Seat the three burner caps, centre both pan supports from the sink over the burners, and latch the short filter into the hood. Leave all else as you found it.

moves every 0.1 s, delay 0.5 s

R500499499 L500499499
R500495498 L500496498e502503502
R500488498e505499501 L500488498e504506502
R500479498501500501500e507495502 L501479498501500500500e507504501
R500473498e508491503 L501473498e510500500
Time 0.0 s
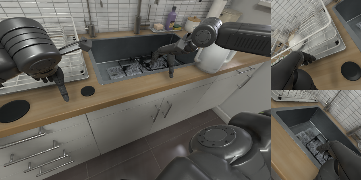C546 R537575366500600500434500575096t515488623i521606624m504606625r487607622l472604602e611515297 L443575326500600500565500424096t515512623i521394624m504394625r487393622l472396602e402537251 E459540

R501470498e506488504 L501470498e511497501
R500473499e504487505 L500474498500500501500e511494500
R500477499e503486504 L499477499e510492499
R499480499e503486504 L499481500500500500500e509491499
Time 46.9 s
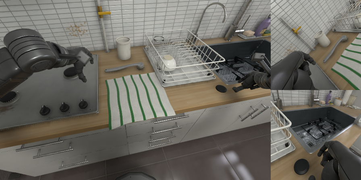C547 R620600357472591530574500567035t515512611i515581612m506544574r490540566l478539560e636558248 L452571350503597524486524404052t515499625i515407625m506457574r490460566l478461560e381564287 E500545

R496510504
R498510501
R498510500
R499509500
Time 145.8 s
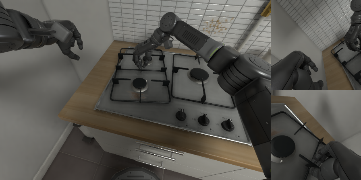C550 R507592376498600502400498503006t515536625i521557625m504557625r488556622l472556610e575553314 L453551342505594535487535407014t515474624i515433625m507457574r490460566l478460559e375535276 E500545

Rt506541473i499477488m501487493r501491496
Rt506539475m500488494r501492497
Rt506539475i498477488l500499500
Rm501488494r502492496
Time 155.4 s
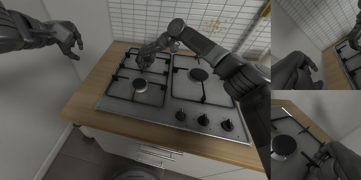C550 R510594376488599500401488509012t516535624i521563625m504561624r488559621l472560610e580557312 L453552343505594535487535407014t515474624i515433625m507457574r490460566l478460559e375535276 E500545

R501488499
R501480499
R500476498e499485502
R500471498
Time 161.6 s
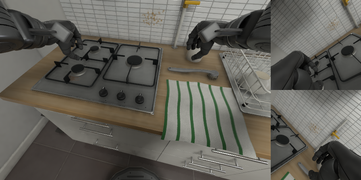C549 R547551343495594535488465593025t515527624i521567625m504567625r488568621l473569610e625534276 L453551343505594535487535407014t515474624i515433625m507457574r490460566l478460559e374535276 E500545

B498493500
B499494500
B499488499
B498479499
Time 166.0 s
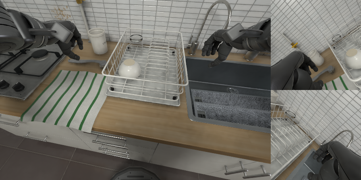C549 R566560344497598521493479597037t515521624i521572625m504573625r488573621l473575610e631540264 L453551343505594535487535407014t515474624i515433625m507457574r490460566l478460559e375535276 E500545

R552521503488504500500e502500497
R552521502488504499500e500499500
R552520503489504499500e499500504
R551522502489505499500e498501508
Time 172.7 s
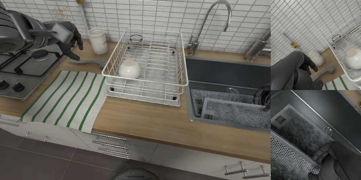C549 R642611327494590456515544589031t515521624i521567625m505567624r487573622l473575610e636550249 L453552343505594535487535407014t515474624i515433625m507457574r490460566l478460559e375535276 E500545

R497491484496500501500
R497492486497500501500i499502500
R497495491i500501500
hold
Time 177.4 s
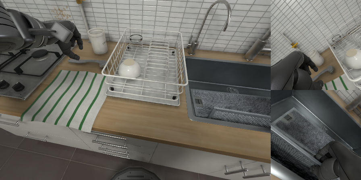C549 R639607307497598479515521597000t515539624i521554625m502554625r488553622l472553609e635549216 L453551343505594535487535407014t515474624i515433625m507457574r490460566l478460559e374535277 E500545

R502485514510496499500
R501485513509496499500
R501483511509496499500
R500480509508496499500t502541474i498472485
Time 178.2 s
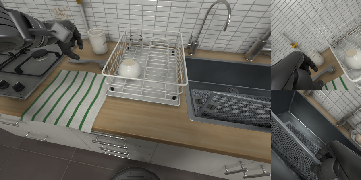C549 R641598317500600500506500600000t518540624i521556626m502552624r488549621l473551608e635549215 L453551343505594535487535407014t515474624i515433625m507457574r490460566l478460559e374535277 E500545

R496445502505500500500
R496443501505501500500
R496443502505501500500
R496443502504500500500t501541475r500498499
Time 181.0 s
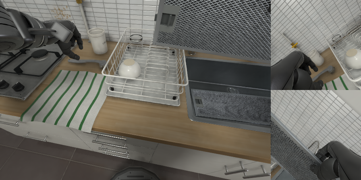C550 R575515332501593536502464593000t517541624i521556626m505553625r488550621l473551608e628528268 L453551343505594535487535407014t515474624i515433625m507457574r490460566l478460559e375535276 E500545

R490498500501500500500
Rt498540476
hold
hold
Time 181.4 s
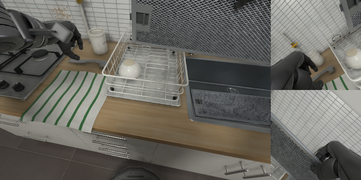C549 R556515335500593537500463593000t517541624i521556626m505553625r488550621l473551608e620523279 L453551343505594535487535407014t515474624i515433625m507457574r490460566l478460559e375535276 E500545

hold
hold
R500498498
R501498498
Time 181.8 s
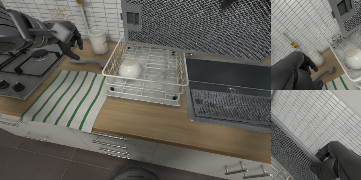C549 R551515336501593537500463593000t517541624i521556626m505553625r488550621l473551608e617521282 L453551343505594535487535407014t515474624i515433625m507457574r490460566l478460559e375535276 E500545

hold
hold
hold
R500496498 L500497499
R500491497e497497503 L500491498e502503504
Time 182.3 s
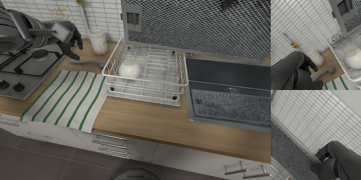C549 R551515336500593537500463593000t517540624i521556626m505553625r488550621l473551608e617521282 L453551343505594535487535407014t515474624i515433625m507457574r490460566l478460559e375535276 E500545

R500483497e495494507 L500483498e503502506
R499476498501500500500e493489508 L500477498501500500500e504497505
R499472498t497539476r501495497e492486508 L500473498e505492505
R500475498e493486506 L500476499e505491504
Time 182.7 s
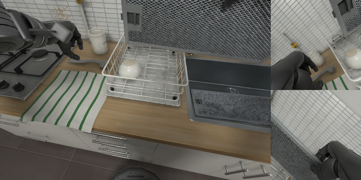C549 R551515336500593537500463593000t517540624i521556626m505553625r488550621l473551608e617521282 L453551343505594535487535407014t515474624i515433625m507457574r490460566l478460559e375535276 E500545

R500478499e495485503 L500478500e504489502
R501481500e497486501 L500481499e504488500
R500480499e497485502 L500481499e503488501
R500478499e496484503 L500478499e504487502
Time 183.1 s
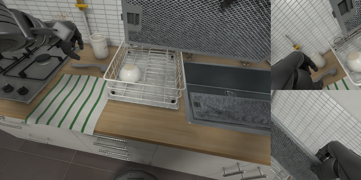C548 R551513338500592538500462592000t517540624i521556626m505553625r488550621l473551608e615524286 L453550345505593535487536408014t515474624i515433625m507457574r490460566l478460559e376541280 E500545

R500476499e495483503 L500477500500500500500e505486502
R500479500e496484503 L500479500e504486502
R500480500e496485504 L500480500e504488503
R500478500e495484505 L500478499e505489504
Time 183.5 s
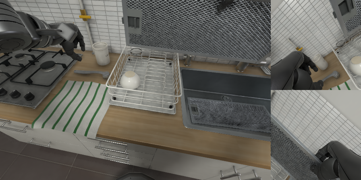C547 R551513341501593538500462593000t516540624i521556626m505553625r488551621l473551608e613527291 L453550348505593535487536408014t515474624i515433625m507457574r490460566l478460559e378546285 E500545

R500479499e495486505 L500480499500500500500e505490503
R500486499e496491506 L500487499e505495503
Re495499506 Le504503503
Rt497539477i497470483r501496498
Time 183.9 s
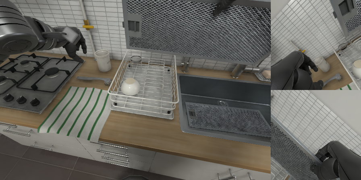C546 R551515344501593538500462593000t516540624i521556626m505553625r488551621l473551608e611531295 L453551351505594535487535407014t515474624i515433625m507457574r490460566l478460559e379550288 E500545

hold
hold
R500497498500500501500 L501498498500500500500
hold
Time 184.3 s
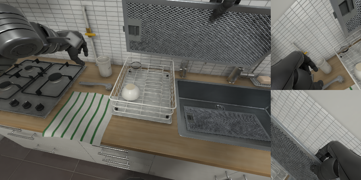C545 R551517345500593538500462593000t516540624i521556626m505553625r488551621l473551608e609535298 L453554352505594535487535407014t515474624i515433625m507457574r490460566l478460559e381556290 E500545

B500502500
L500498499 B500506499
B500512498
B500516498
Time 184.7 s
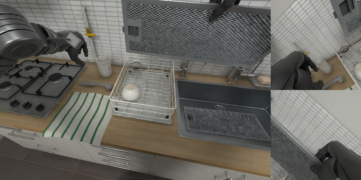C545 R551517345501593538500462593000t516540624i521555626m505553625r488551621l473551608e608535299 L452554352505594535487535407014t515474624i515433625m507457574r490460566l478460559e381556291 E500545

B500521498
B500525497
B500530496
Rr500496498l501499500 B500534495
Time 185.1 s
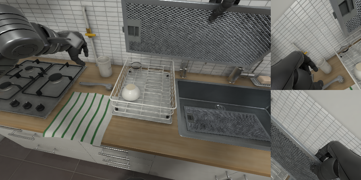C545 R551517345500593538500462593000t516540624i521555626m505553625r488551621l473551608e608535299 L453553352505594535487535407014t515474624i515433625m507457574r490460566l478460559e381556291 E500545

B500539495
B501542495
B501546494
B500550493
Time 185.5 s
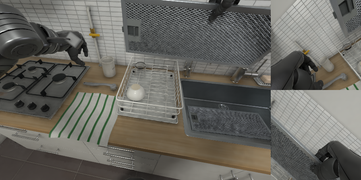C545 R551517345500593538500462593000t516540624i521555626m505553625r488551621l473551608e609535299 L452553352505594535487535407014t515474624i515433625m507457574r490460566l478460559e382556291 E500545

B500553493
L498499498 B500556493
B501559493
B501563492
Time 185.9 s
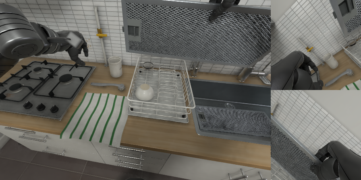C545 R551517345500593538500462593000t516540624i521555626m505553625r488551621l474551609e610535299 L453553352505594535487535407014t515474624i515433625m507457574r490460566l478460559e383556291 E500545

B501564492
B500567491
Rm500490495l502499499 B500568491
B501568491
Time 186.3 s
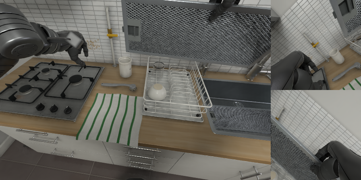C545 R551517345500593538500462593000t516540624i521555626m505553625r488551621l474551609e611535299 L453553352505594535487535407014t515474624i515433625m507457574r490460566l478460559e384556291 E500545

B501571491
Rm501490494l500501500 B501572491
B500572491
B501571491
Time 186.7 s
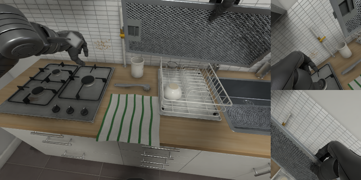C545 R551517345500593537500463593000t516540624i521555626m505553625r488551621l474551609e611535299 L453554352505594535487535407014t515474624i515433625m507457574r490460566l478460559e385556290 E500545

B501572491
B501570491
B500571491
B501569491
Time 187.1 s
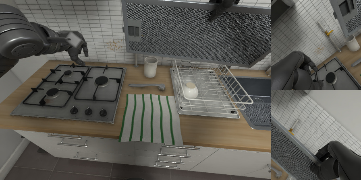C545 R551517345500593538500462593000t516540624i521555626m504553625r488551621l475551608e612535299 L453554352505594535487535407014t515474624i515433625m507457574r490460566l478460559e385556290 E500545

B501568491
B501566491
B500564492
B500562492
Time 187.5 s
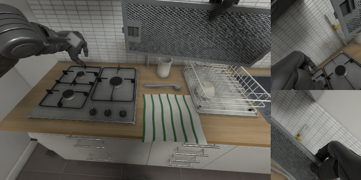C545 R551517345500593538500462593000t516540624i521555626m504553625r488551621l474552608e608535299 L453554352505594535487535407014t515474624i515433625m507457574r490460566l478460559e382556291 E500545

B500558493
B501555493
B501552494
B500549494
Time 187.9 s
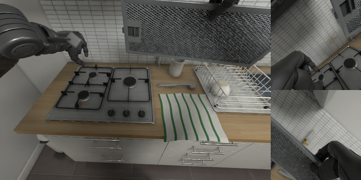C545 R551517345500593538500462593000t516540624i521555626m504553625r488551621l474552608e612535299 L453554352505594535487535407014t515474624i515433625m507457574r490460566l478460559e385556290 E500545

B500546494
B500542494
Rt498538478i497470482m501490495l499499499 B500537495
B500534496
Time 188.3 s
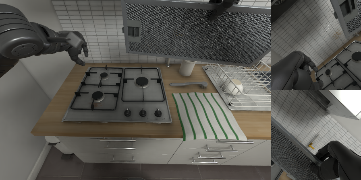C545 R551517345500593538500462593000t516540624i521555626m504553625r488551621l474552608e609535299 L453554352505594535487535407014t515474624i515433625m507457574r490460566l478460559e382556291 E500545

B501529496
B500524497
B500520497
B500515498
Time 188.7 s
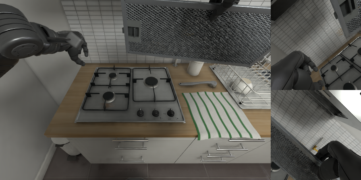C545 R551517345500593538500462593000t516540624i521555626m504553625r488551621l474552608e611535299 L453554352505594535487535407014t515474624i515433625m507457574r490460566l478460559e384556291 E500545

B500510499
B500506500
hold
hold
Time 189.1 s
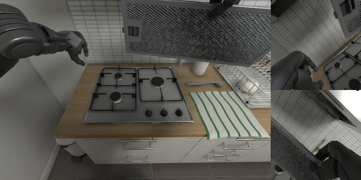C545 R551517345500593537500463593000t516540624i521555625m504553625r488551621l473552608e610535299 L453554352505594535487535407014t515474624i515433625m507457574r490460566l478460559e383556291 E500545

Rl501499500
hold
hold
hold
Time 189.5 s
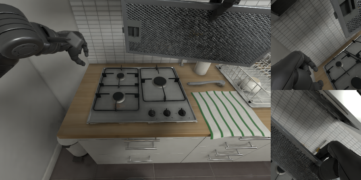C545 R551517345500593538500462593000t516540624i521555625m504553625r488551621l473552608e609535299 L453554352505594535487535407014t515474624i515433625m507457574r490460566l478460559e382556291 E500545

E499492
E499469
E499435
E500403
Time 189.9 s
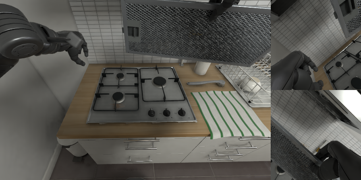C545 R551517345500593538500462593000t516540624i521555625m504553625r488551621l474552608e608535299 L453554352505594535487535407014t515474624i515433625m507457574r490460566l478460559e381556291 E500545

E500384
E500382
E500400
E500433
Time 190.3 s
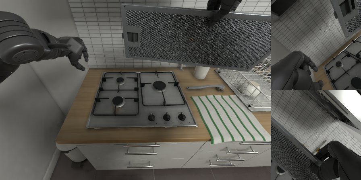C543 R551517345500593538500462593000t516540624i521555625m504553625r488551621l474552608e608535299 L452554352505594535487535407014t515474624i515433625m507457574r490460566l478460559e381557290 E500543

hold
hold
hold
hold
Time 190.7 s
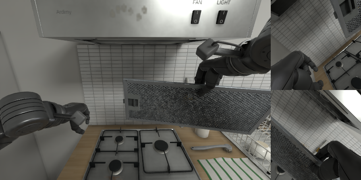C515 R550527340500593538500462593000t516540624i521555625m504553625r488551621l474552608e608545294 L452564346505594535487535407014t515474624i515433625m507457574r490460566l478460559e381566285 E500515

hold
hold
hold
Lt509496500i500492501m499500504
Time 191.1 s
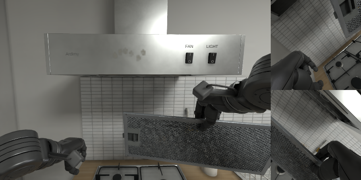C505 R550531339500593538500462593000t516540624i521555625m504553625r488551621l474552608e608549293 L452568346505594535487535407014t515474624i515433625m507457574r490460566l478460559e381570284 E500505

Lt534481495i499471499m498494525r500502510l501501503
Ri497469481r501495498l502499500 Lt549461481i505443487m496457550r497481544l498496525
Lt543445465i508438475m497404533r492432552l490467544
Lt511440455i509456476m497399504r493399523l484428531
Lt492456465i508480485m503430479r495417494l485421503
Lt487477482i505491492m503474482l486447483
Lt494493494i503495495m502492493r500490492
L500499499t496498500r500493493
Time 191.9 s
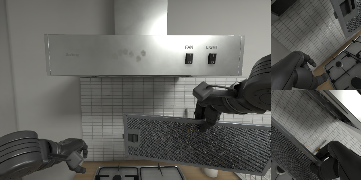C505 R550531339500593538500462593000t516540624i521555625m504553625r488551621l474552608e608549293 L452568346505594535487535407016t546458621i515404625m505451601r490462580l477463566e381570284 E500505

R499498499502500500500m501491496l499499499 L497498503502499501500t497499499l499498497
R497498500503499499500e503498497 L494498509503497503500m500500499r500495495
R495498501505499499500e503498497 L490497516505495505500t499499499m500501500l500499499
R493498501506498498500e503500498 L487496522508494506500
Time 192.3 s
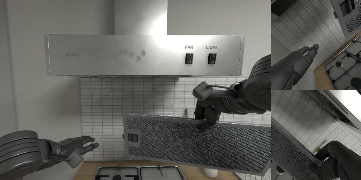C505 R550531339500593538500462593000t516540624i521555625m504553625r488551621l475552608e608549293 L452568346505594535487535407029t560399576i526360601m503349605r483363605l462383591e381570284 E500505

R492498502508498498500e500503501 L482495527510492507500
R490498503509497498500e499503501 L479496531511491509500m500499500
R488498503511497497500e499505502 L476497532512490511500
R488498504512497497500 L474500529511489513500
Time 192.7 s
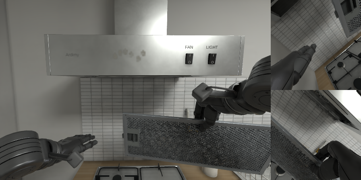C505 R550531340500592539499461592000t516540624i521555625m505553625r488551621l474551608e608549293 L451567348502593537488537408030t555396574i526357597m504347602r482356598l460377585e382570284 E500505

R487498504513496497500 L473503526510488513500m500500499
R486498505513496496500 L474503524509489513500m500499498
R486498506514496496500 L474505521509489514500
R485498506514496497500m499492496l502499500 L473507517508489514500m500499498
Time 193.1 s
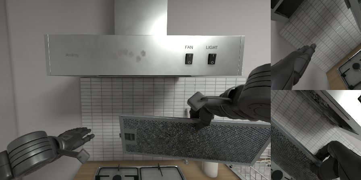C505 R547531341501588547496453588000t516540624i521555625m506553625r488551621l474552608e609549293 L445566358491588546493545411029t556396574i526357597m504347602r482355597l460377585e383571286 E500505

R486499506514496497500 L473510513507489514500m500498497
R486499506515496496500 L474511512506488515500
R486499505515496496500t499539478m500491495 L475511510506488515500m500497497
R486498506515496496500 L476512508505488515500e502503502
